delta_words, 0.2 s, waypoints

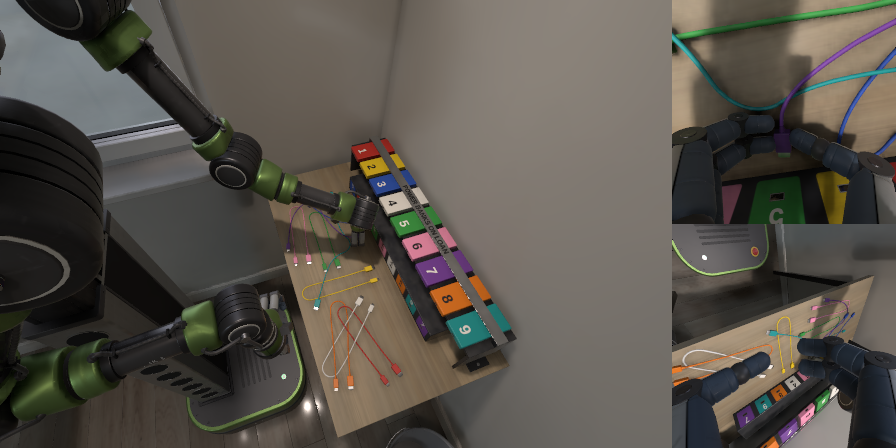R -119 733 255, 6 81 58, -27 -54 79, 25, tips 0 -22 130, 12 21 130, -12 21 130. L 77 911 588, 0 100 0, -3 0 100, 12, tips 0 14 127, 12 -17 129, -12 -14 130. Base. Camera 910, 1 82 58, 100 -1 0

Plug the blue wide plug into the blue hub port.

R right 0 tipaway 0 open 1t500500500i500500500m500500500 L up 1 tipaway 0 open 1t500501500i500500500m500499500
